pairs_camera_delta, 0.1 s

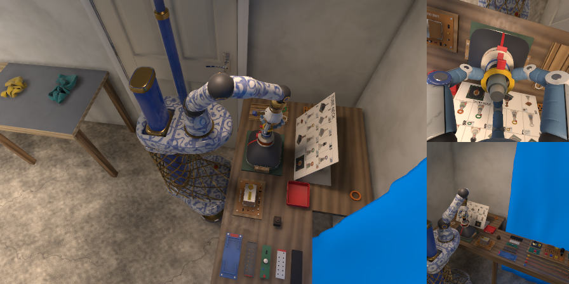R 274 -71 1347, -7 54 84, 46 -73 51, 48, tips 0 -32 135, 28 16 135, -27 16 134. Base. Camera 1366, -8 -53 -84

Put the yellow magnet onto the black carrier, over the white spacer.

position x=+0 y=+1 z=+1 rotation rx=+0.5 ry=+0.2 rz=-0.1 grip=-15 thumb thumb_x=+0 thumb_y=+5 thumb_z=-2 index index_x=-6 index_y=-4 index_z=-2 middle middle_x=+5 middle_y=-4 middle_z=-2 | base forward=+0 left=+0 turn_left=+0.0
